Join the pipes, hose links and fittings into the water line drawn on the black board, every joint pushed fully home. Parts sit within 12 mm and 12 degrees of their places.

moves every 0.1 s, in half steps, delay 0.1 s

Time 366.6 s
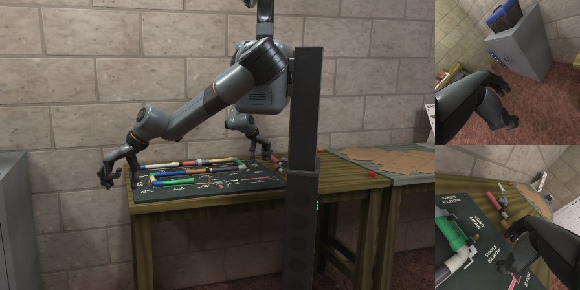C513 R553614675500600500585500553054t517511623i527582625m506582624r487540567e544510720 L431588506500600500599500487056t516489623i527417624m506417624r487460567e528500467

R591498543501534498500
R583500540501530498500
R561508530500522500500
R538514520500514500500
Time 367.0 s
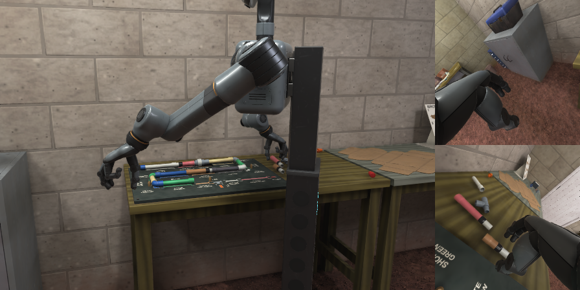C513 R572614684500600501595500531054t517511623i527582625m506582624r487540567e561497720 L431588506500600500599500487056t516489623i527417624m506417624r487460567e528500467

R519512511
R507506505498504499500
R502502501
R502502501
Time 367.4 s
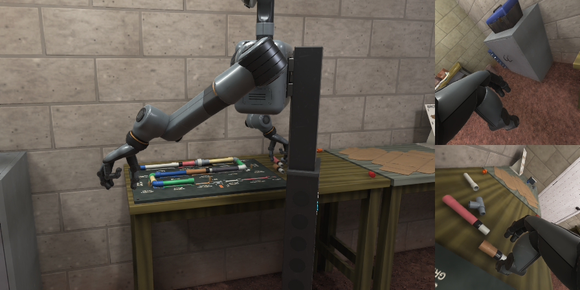C513 R575617687500600500597500526054t517511623i527582625m506582624r487540567e563495720 L431588506500600500599500487056t516489623i527417624m506417624r487460567e528500467

hold
R500500500
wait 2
R499516497t500506500i500495500m500495500
R501532498502502501500
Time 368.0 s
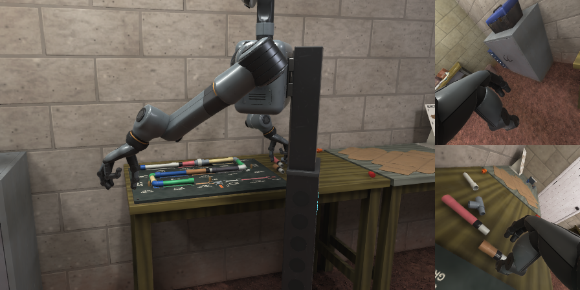C513 R576617687500600500597500526054t517511623i527582625m506582624r487540567e563495720 L431588506500600500599500487056t516489623i527417624m506417624r487460567e528500467

R500540500i500495500m500495500
R500542500499502502500t500504500i500495500m500495500
R500536500t500503500i500495500m500495500
R502526501t500503500i500495500m500495500
